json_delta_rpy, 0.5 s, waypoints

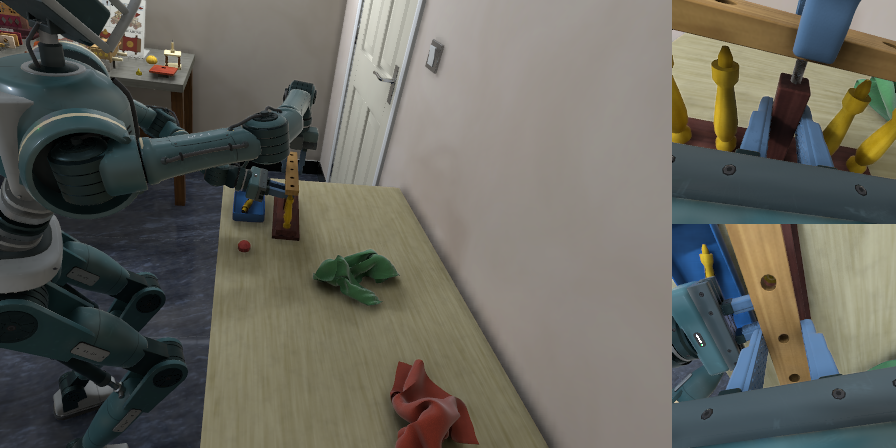R 546 -5 158, -1 -1 -100, 91 -42 0, 33. L 549 -5 81, 89 -41 -19, -42 -91 0, 23. Base. Camera 31 -950 696, 50 67 -54, 85 -49 17

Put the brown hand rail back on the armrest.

{"right": {"position": {"x": -0.5, "y": -0.6, "z": -15.9}, "rotation": {"roll": -0.2, "pitch": 0.1, "yaw": 0.0}, "grip": 0.00}, "left": {"position": {"x": 0.1, "y": 0.2, "z": -1.0}, "rotation": {"roll": 0.0, "pitch": 0.1, "yaw": 0.0}, "grip": 0.00}, "base": {"forward": -0.1, "left": -0.1, "turn_left": 0.0}}
